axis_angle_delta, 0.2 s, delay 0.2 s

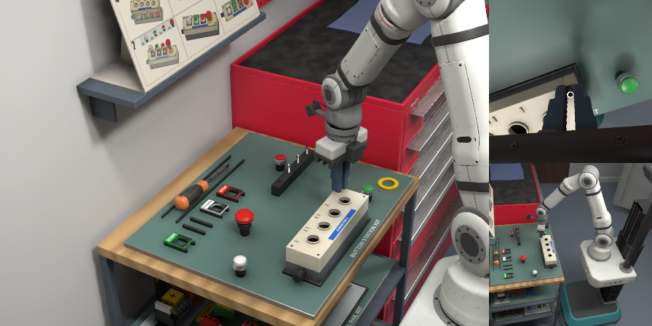R 421 -193 889, 0 -1 -100, -27 -96 1, 8. Base. Camera -116 1024 1799, 45 -71 -54, -85 -52 -3

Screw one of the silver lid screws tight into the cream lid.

position: 0.0 0.0 -0.2; rotation: 0.01 0.01 1.00 7.0; gripper: 2.3
